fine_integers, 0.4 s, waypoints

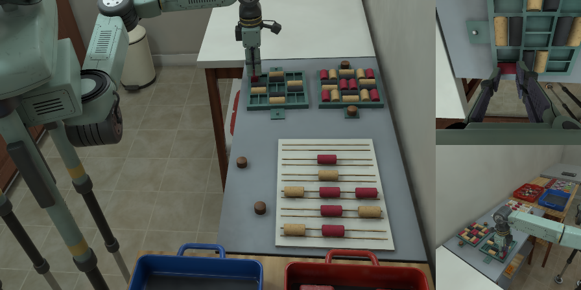R 697 254 60, 1 0 -100, -33 -94 -1, 29. Base. Camera 372 -874 795, 12 74 -66, 96 -25 -11
69693,25395,6015,-30922,5265,-96,2858,0,0,0

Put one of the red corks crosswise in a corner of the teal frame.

69644,25350,3802,-30731,5234,-67,2859,-10,-6,0
